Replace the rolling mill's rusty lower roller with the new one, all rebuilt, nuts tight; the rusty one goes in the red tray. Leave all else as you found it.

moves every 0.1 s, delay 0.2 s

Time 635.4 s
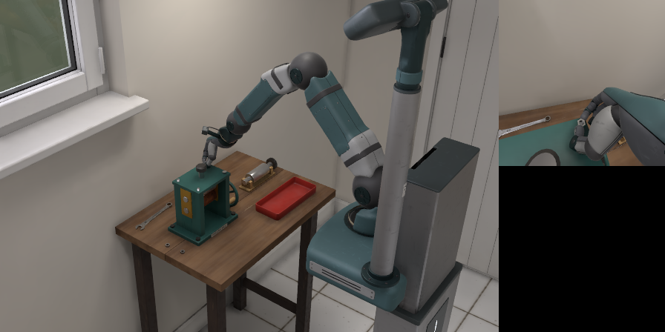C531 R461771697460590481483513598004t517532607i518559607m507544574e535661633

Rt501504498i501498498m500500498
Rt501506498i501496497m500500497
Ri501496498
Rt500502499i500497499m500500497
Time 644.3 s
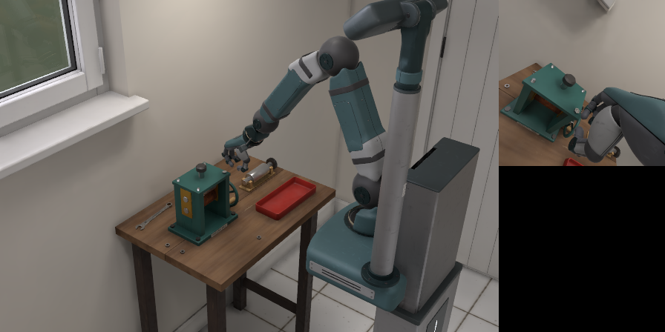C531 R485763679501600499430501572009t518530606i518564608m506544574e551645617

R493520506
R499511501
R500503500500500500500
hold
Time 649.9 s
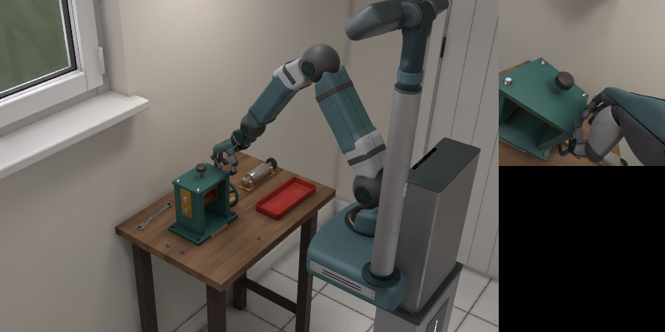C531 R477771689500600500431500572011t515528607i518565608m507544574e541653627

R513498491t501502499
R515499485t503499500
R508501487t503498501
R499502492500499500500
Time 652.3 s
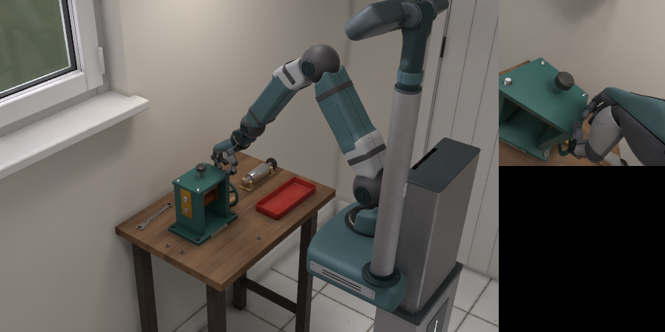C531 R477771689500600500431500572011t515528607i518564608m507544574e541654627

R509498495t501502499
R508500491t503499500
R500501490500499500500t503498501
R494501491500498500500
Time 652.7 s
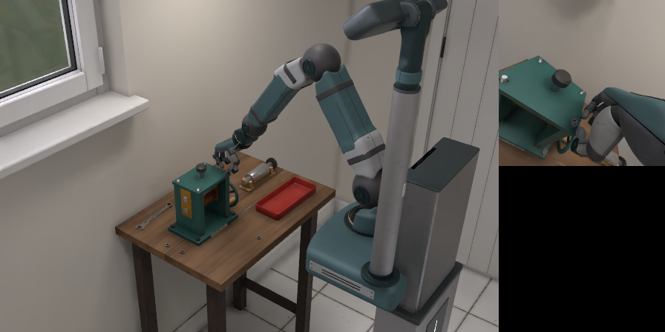C531 R479771688500600500431500573008t514531605i518564608m507544574e542653627

R495501495
hold
hold
R505499504500501500500
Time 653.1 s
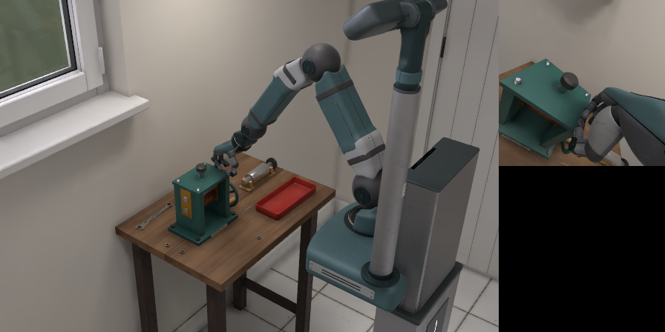C531 R478771685500600500430500571010t517530606i518564608m507544574e542652626

R509498507500502500500
R510498502
R508500494
R503501492
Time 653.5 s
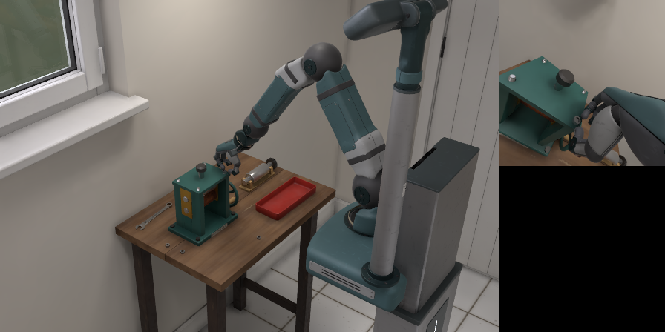C531 R480771687500600500431500573010t517530606i518564608m507544574e542652626

R499501493500499500500
R496501496
R495501497500499500500
R495501495500498499500
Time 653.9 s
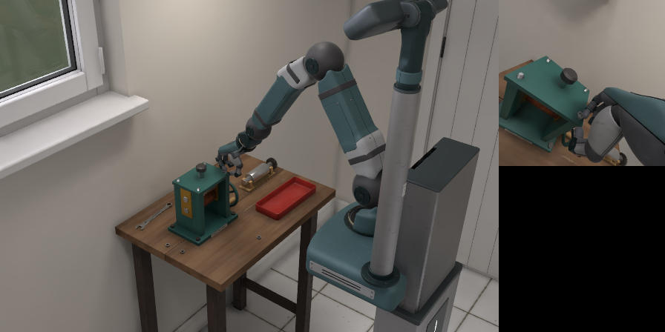C531 R481771684500600500431500572011t517529606i517566608m507544574e543651625

R496501494i500497499
R498501494500499500500i501496499
R499501493500499500500i501495499
R498500492500498500500
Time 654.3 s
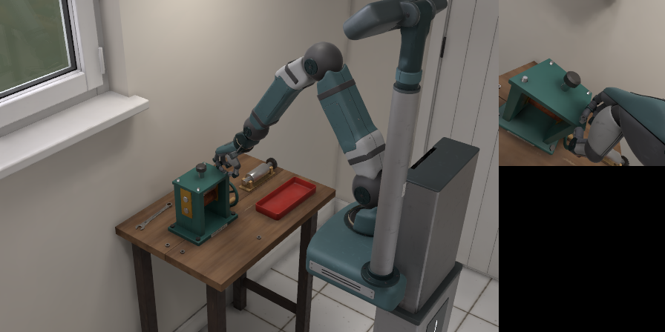C531 R479771683500600500430500571012t517529606i517568608m507544574e543651625

R496499494i501494498
R490499505i500494498
R485500516i500496498
R490501515i499500500
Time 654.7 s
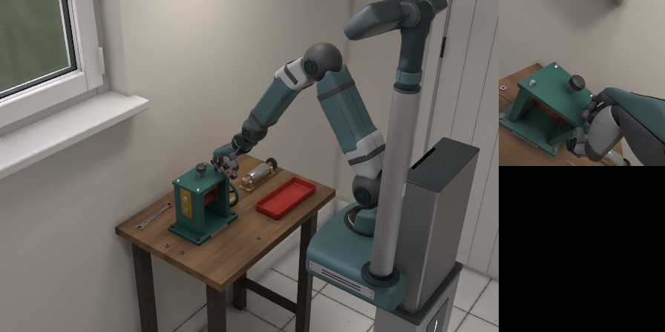C531 R478771681500600500428500570010t517529606i518564607m507544574e542651624

R499502509500501500500i499502501
R504500505
R505500505500501500500i500502501
R504500505500501500500i500501500
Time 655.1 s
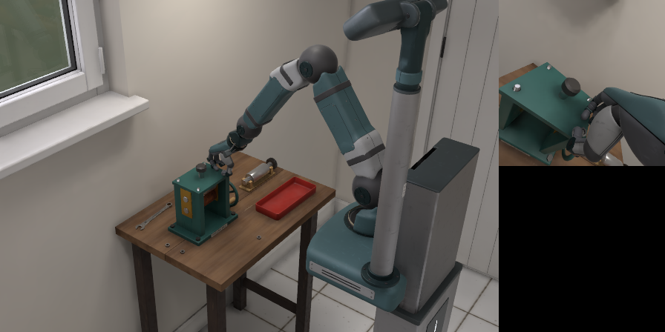C531 R475771686500600500429500571011t520528607i518563607m507544574e540654626

R502500506t495503499
R500501507500501500500
R499500508t495504498
R500499508500501501500
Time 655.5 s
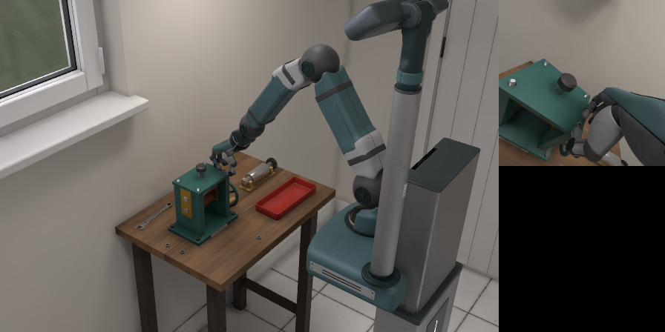C531 R477771687501600500430500571012t519527608i518564608m507544574e541653627

R503499504500502500500t500504498
R511498494
R515499485500500500500t502501499
R510501485t502499500
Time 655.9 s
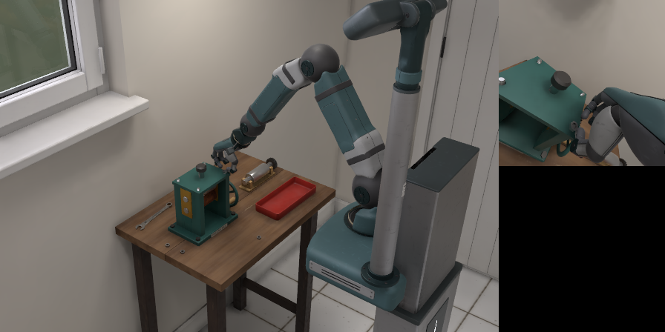C531 R478771689500600500431500573009t515531606i518564608m507544574e541654628

R502502490500499500500t502498501
R496502496
R495501497500499500500
R495501495500498499500
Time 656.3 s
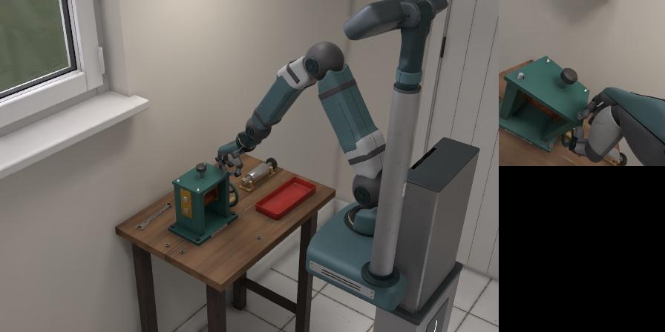C531 R481771684500600500431500572010t517530606i517566608m507544574e543651625

R496501494i500497499
R498501494500499500500
R499501493500499500500
R498500492i501495499
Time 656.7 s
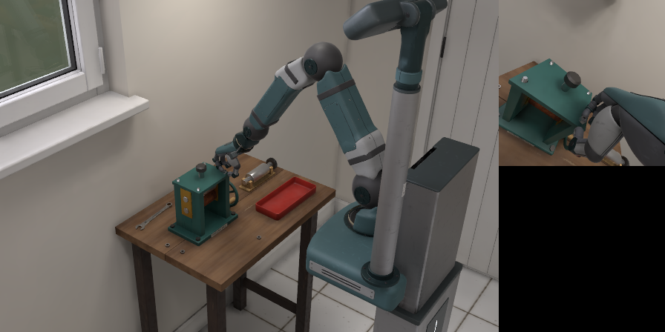C531 R479771683500600500430500571011t517529606i517567608m507544574e542651625

R496499495500498500500i501494499
R490499505i501494498
R486500515500500500500
R490501515i500501500
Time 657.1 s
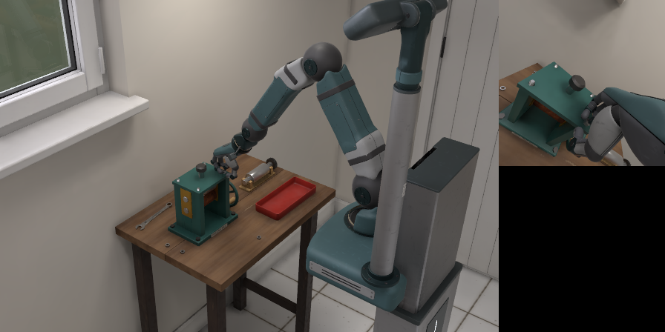C531 R478771681500600500428500570010t517529606i518564608m507544574e542651624

R498501510500501500500
R504500505i499503501
R505501504500501500500
R504501505500501500500t496502499
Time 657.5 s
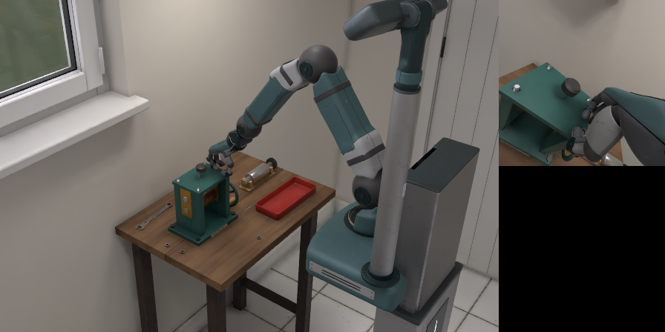C531 R475771686500600500429500570011t520528607i518563607m507544574e540654626

R502500506500501500500t495503499
R500500507500501500500
R499500508500501501500t495504498
R500500508500502501500
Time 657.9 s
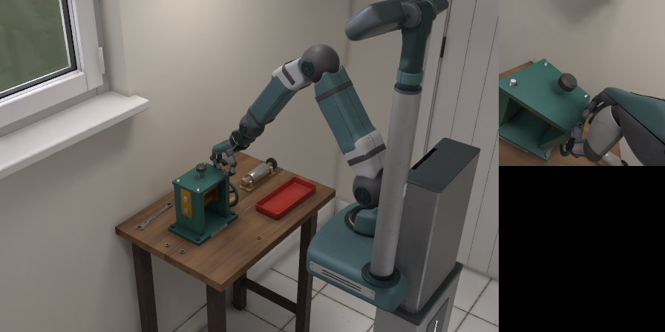C531 R477771687501600500430500571012t519527608i517565608m507544574e541653627

R503498505t500504498
R510498494t501504498
R516499485t502502499
R511501485t502499501
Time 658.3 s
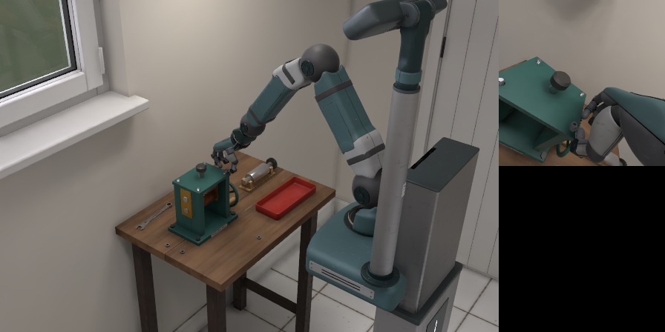C531 R478771689500600500432500573009t515531606i517565608m507544574e541654628

R502502490500499500500t502498501
R496502496500498499500t501498501
R495501497
R495501495i500498499
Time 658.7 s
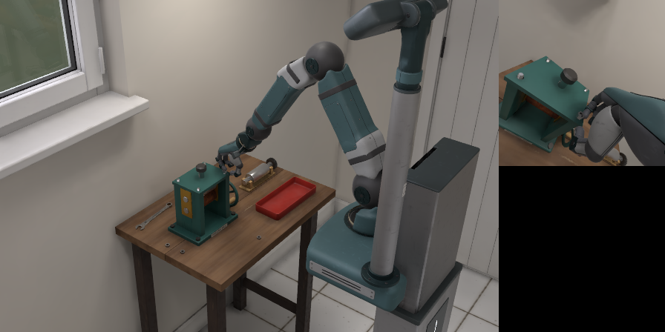C531 R481771684499600501431499572010t517531606i517566608m507544574e543651625

R496501494500499500500
R497501494i501496499
R499500493500499500500i501495499
R498500493500498499500i501494499
